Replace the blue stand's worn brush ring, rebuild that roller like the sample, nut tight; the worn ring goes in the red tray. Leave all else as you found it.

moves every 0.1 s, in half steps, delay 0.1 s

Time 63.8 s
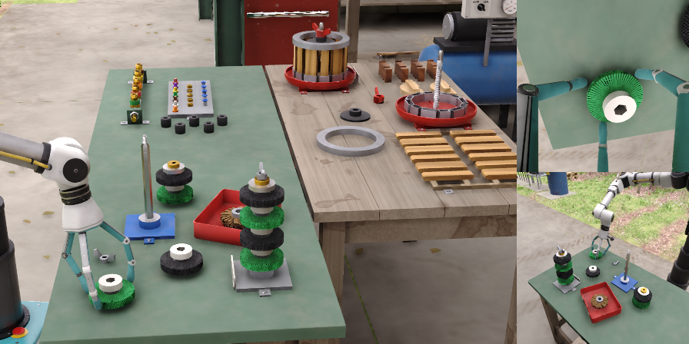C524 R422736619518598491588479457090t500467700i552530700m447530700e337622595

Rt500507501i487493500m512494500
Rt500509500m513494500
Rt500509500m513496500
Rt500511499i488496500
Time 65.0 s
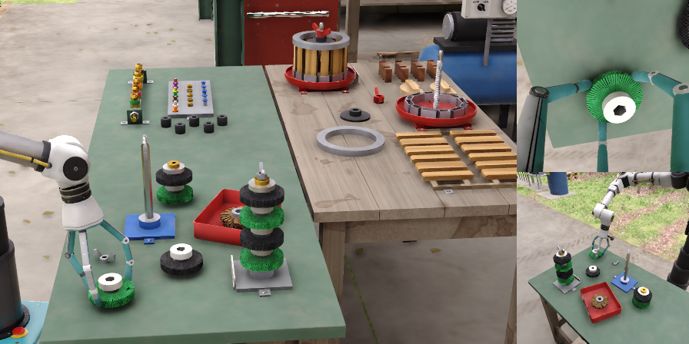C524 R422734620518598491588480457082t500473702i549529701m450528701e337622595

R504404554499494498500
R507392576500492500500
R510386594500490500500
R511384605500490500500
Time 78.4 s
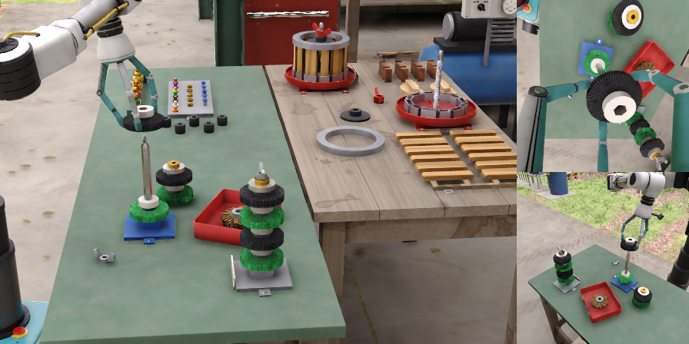C524 R432671699520598496596480479082t500472702i550529700m451529700e388616620

R497506502
R497518502
R497536502
R497550502
R497558502
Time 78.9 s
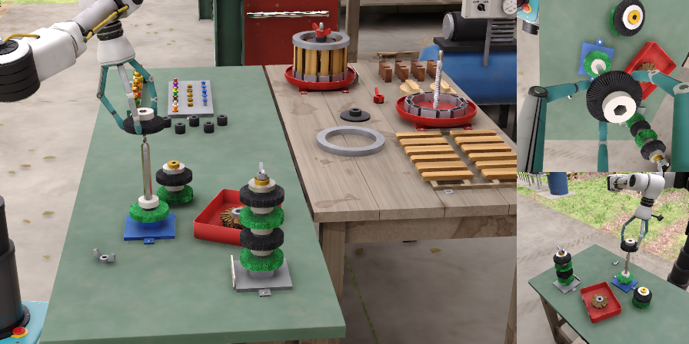C524 R432673699520598496596480479082t500472702i550529700m451529700e387617620

R497562502
R498562501
R498564501
R498564501
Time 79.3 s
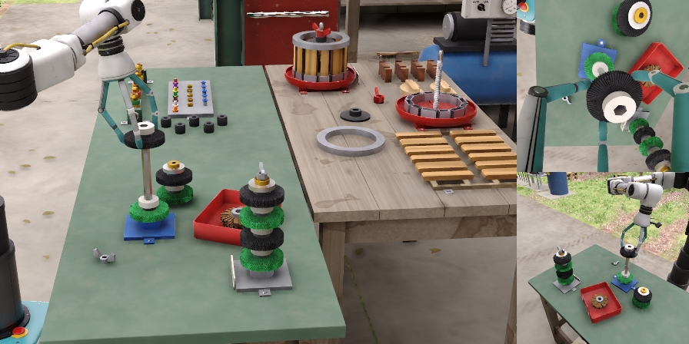C524 R432683699520598496596480479082t500472702i550529700m451529700e386621620

R498564504
R497570502
R498578504
R497592502499500498500
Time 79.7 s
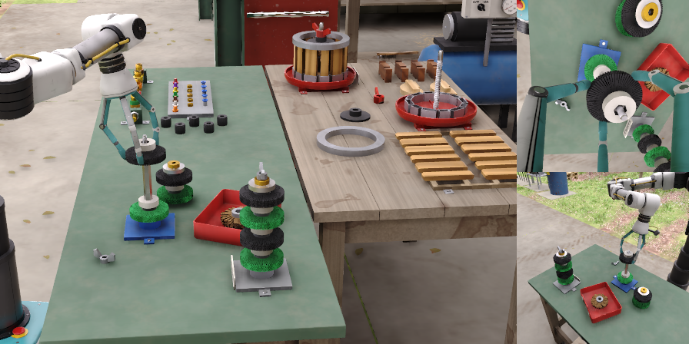C524 R432693699520598496596480479082t500472702i550529700m451529700e385626620

R498600501
R498594501
R498578501
R497558502
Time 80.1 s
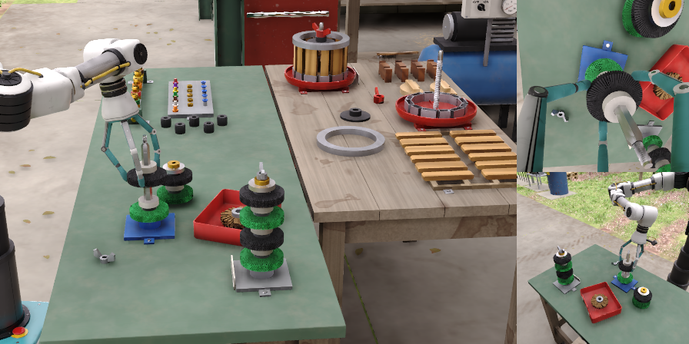C524 R432708699520598495596479479082t500472702i550529700m451529700e383632620

R497540502
R497524502
hold
R500502503
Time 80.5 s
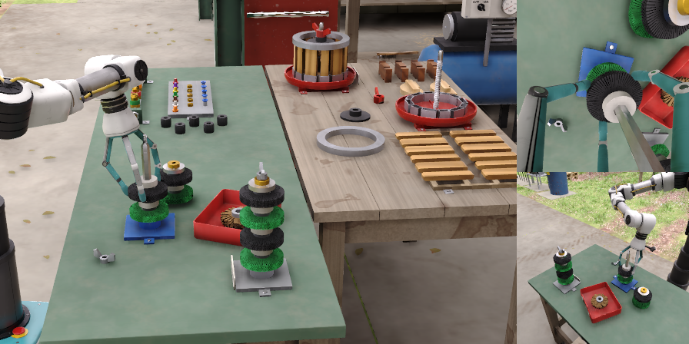C524 R432716699520598495596479479082t500472702i550529700m451529700e382636621

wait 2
Rt500506499i491495500m509495500
R500496503t500502500i497498500m503498500
Rt500499500i501500500m499500500
Rt500499500i501501500m499501500
Rt500498500i502501500m499501500
R497496502t500498500i502502500m498501500
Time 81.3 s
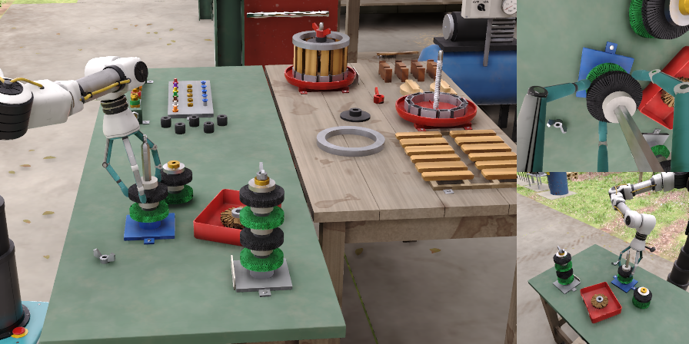C524 R432716699520598495596479479086t500470702i552529700m449530700e382636621

R497486502t500494499i505503500m495503500
R497470502t500487498i509506500m490506500
R498438501t500479497i513508499m487508499
R498406501t500474498i515509499m485509499
R498370501t500475499i515509499m485509499
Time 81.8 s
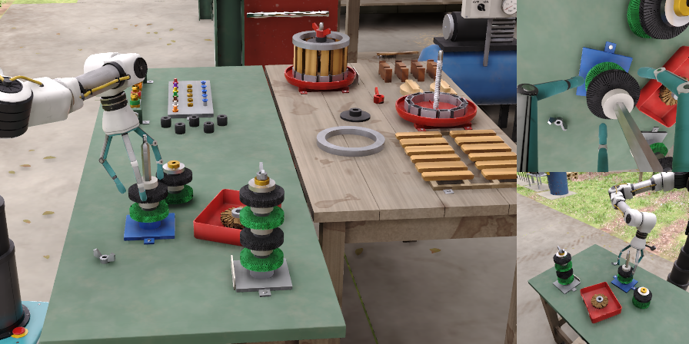C524 R432713699521598495596479479112t500455700i562536700m438536700e383634621

R498344504t500481500i512507500m488507500
R498328504i506503500m494503500
R499326508t500497500i501500500m500499500
R513346532501496504500i497498500m503498500
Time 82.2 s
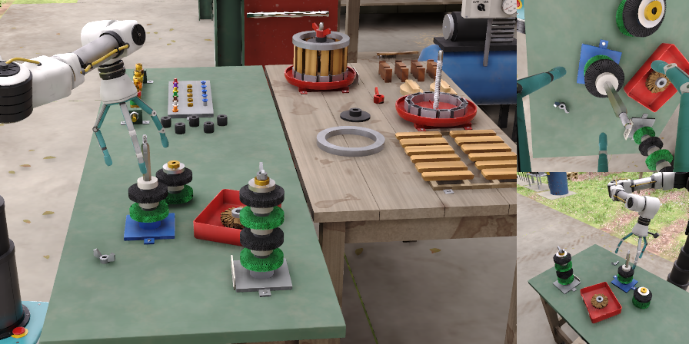C524 R432692699521598496595479479156t500428700i578545700m422545700e385625620

R528380564502490510500i496498500m503498500
R547442601502484516500i496498500m503498500
R559500625502478520500i497498500m503498500
R561558628502478520500i497498500m504498500
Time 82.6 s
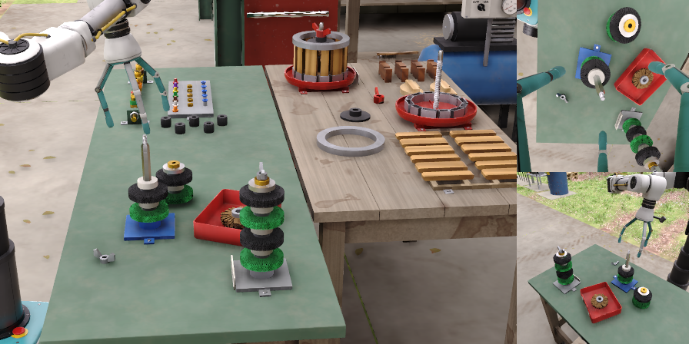C524 R435672706517598497597483482149t500428700i574543700m426543700e393617627

R555598620503480518500i497498500m504498500
R548628603500482514500i497498500m504498500
R539642590501484512500i496498500m503498500
R534640576501486509500i496498500m503498500
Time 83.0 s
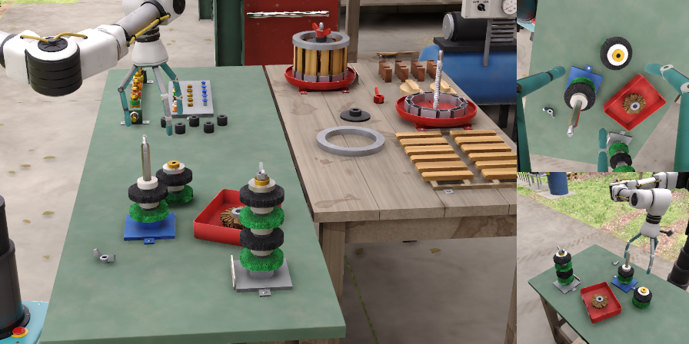C524 R444683724506600499600494493142t500428700i570540700m431540700e404623644

R529626565501488509500i496498500m504498500
R521598551i496498500m504498500
R514568537i497498500m503498500
R508540521501496502500
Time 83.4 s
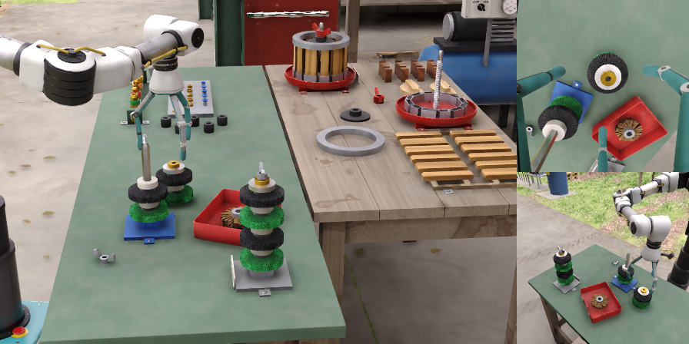C524 R448703735501600499600499500135t500428700i565537700m435537700e407632656

hold
R501506504
hold
hold
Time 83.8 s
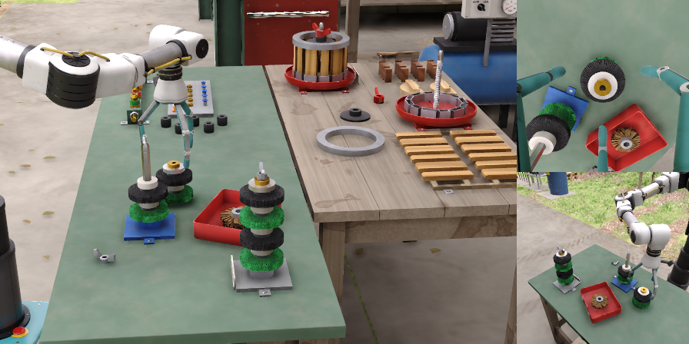C524 R450709737500600500600500501133t500428700i563536700m437536700e407634659

hold
R498512501t500502500i498499500m502499500
R498532501t500505500i493496500m507496500
R498566501i496498500m508496500
R500596503t500505500i496498500m504498500
